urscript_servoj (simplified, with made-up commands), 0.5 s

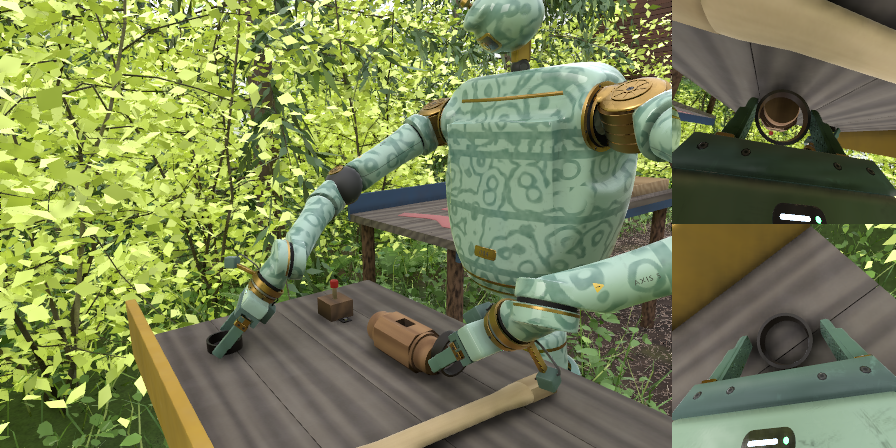R joints 70 12 -90 49 46 -67 104, 689 -179 819, 61 -26 -75, -40 -92 -1, 96. L joints 62 62 -89 103 130 -45 116, 410 182 858, 3 -74 -67, 100 3 0, 70. Torso joints 345. Base. Camera 895 685 1234, -47 -86 -22, -87 49 -4
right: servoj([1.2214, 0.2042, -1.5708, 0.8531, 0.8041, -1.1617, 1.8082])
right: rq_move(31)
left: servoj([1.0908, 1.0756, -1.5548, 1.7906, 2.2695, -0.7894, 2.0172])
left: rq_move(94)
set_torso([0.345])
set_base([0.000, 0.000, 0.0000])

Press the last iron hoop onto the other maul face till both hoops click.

right: servoj([1.2208, 0.2033, -1.5696, 0.8512, 0.8052, -1.1631, 1.8057])
right: rq_move(117)
left: servoj([1.0904, 1.0765, -1.5541, 1.7913, 2.2709, -0.7897, 2.0162])
left: rq_move(117)
set_base([0.000, 0.000, -0.0001])
